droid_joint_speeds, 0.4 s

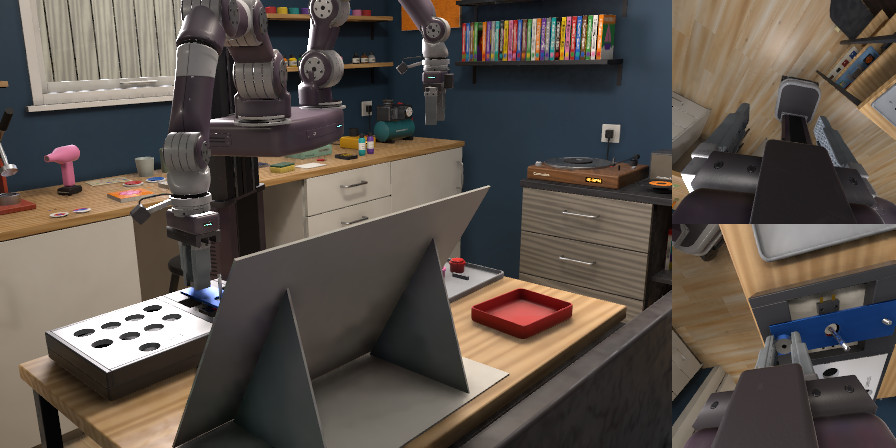R joints 81 47 28 78 0 27 -144, 130 -620 887, 0 -1 -100, 90 -44 0, 22. L joints 0 11 15 118 0 37 0, 379 190 1087, 0 0 -100, 0 -100 0, 94. Torso joints 799. Base. Camera 737 -1547 1263, -34 91 -25, 94 34 -3

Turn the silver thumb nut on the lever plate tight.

[0.00, -0.01, 0.01, 0.01, -0.01, -0.02, 2.20, 1.00, 0.00, 0.00, 0.00, 0.00, 0.00, 0.00, 0.00, 0.00, 0.000, 0.000, 0.000, 0.000]
